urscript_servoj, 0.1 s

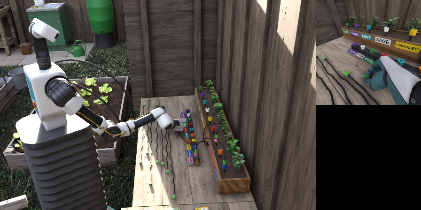R joints 30 1 67 31 -53 15, 638 -128 22, 11 63 -77, 99 -17 0, 0, tips 15 37 124, 16 59 125, 6 44 64, -10 41 57, -22 41 52. Torso joints 420. Base. Camera -248 -1540 1066, 43 77 -47, 86 -51 -6
servoj([0.5290, 0.0158, 1.1614, 0.5430, -0.9246, 0.2540])
rq_move(255)
set_thumb([0.015, 0.037, 0.124])
set_index([0.016, 0.059, 0.125])
set_middle([0.006, 0.044, 0.064])
set_ring([-0.010, 0.041, 0.057])
set_little([-0.022, 0.041, 0.052])
set_torso([0.420])
set_base([0.000, 0.000, 0.0000])

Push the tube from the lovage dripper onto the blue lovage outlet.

servoj([0.5218, 0.0348, 1.2834, 0.5246, -1.0242, 0.3090])
set_thumb([0.019, 0.063, 0.112])
set_index([0.021, 0.033, 0.113])
set_middle([0.006, 0.045, 0.063])
set_little([-0.021, 0.041, 0.052])
set_base([0.000, 0.000, 0.0003])
